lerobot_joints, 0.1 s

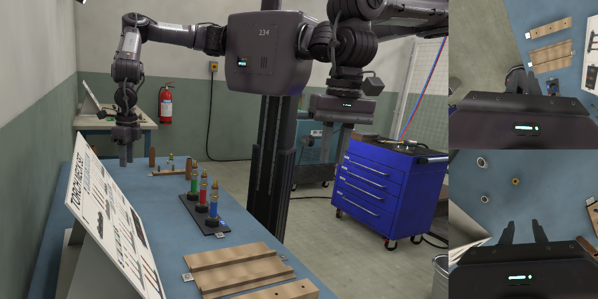R joints 97 42 -126 96 -58 2 24, 475 -236 127, 0 0 -100, -88 -48 0, 38. L joints 120 70 -123 101 -84 9 -23, 449 400 286, 0 0 -100, 63 -78 0, 20. Torso joints 827. Base. Camera 1042 561 434, -79 -57 -25, -60 80 8
{"right_j1.pos": 96.6, "right_j2.pos": 41.9, "right_j3.pos": -126.1, "right_j4.pos": 95.8, "right_j5.pos": -58.0, "right_j6.pos": 1.7, "right_j7.pos": 23.9, "right_grip.pos": 34, "left_j1.pos": 120.3, "left_j2.pos": 70.3, "left_j3.pos": -123.1, "left_j4.pos": 100.8, "left_j5.pos": -83.6, "left_j6.pos": 8.8, "left_j7.pos": -23.0, "left_grip.pos": 18, "t1.pos": 827.2, "forward.pos": 0.0, "left.pos": 0.0, "turn_left.pos": 0.0}

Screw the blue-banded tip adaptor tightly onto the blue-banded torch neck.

{"right_j1.pos": 92.0, "right_j2.pos": 41.4, "right_j3.pos": -125.8, "right_j4.pos": 83.6, "right_j5.pos": -56.0, "right_j6.pos": 5.0, "right_j7.pos": -2.2, "right_grip.pos": 34, "left_j1.pos": 121.3, "left_j2.pos": 70.0, "left_j3.pos": -124.3, "left_j4.pos": 100.9, "left_j5.pos": -83.2, "left_j6.pos": 9.2, "left_j7.pos": -22.9, "left_grip.pos": 18, "t1.pos": 826.8, "forward.pos": -0.1, "left.pos": 0.0, "turn_left.pos": 0.0}
